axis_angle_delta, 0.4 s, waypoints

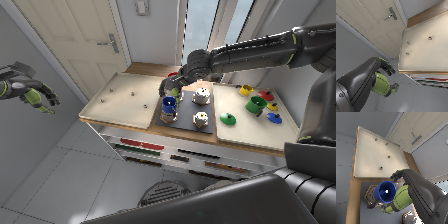R 460 -100 141, -1 -1 -100, 85 53 -1, 84, tips 15 -3 124, 24 96 125, 6 97 125, -10 40 66, -21 39 60. L 446 335 204, 1 -1 -100, -99 -17 -1, 31, tips 16 -24 124, 23 -69 125, 6 -70 125, -10 -40 66, -21 -39 59. Base. Camera 97 -15 501, 62 -13 -77, -20 -98 0

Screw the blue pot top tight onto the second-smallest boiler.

right position: 0.0 0.2 0.0; rotation: 0.01 0.01 1.00 33.6; gripper: 8.4; thumb: 0.0 -0.1 0.0; index: 0.0 0.1 0.0; middle: 0.0 0.1 0.0; ring: 0.0 0.0 0.0; little: 0.0 0.0 0.0
left position: 0.0 0.0 0.0; rotation: 0.91 -0.41 0.10 0.1; gripper: 3.0; thumb: 0.0 0.0 0.0; index: 0.0 0.0 0.0; middle: 0.0 0.0 0.0; ring: 0.0 0.0 0.0; little: 0.0 0.0 0.0
base: 0.0 0.0 0.0
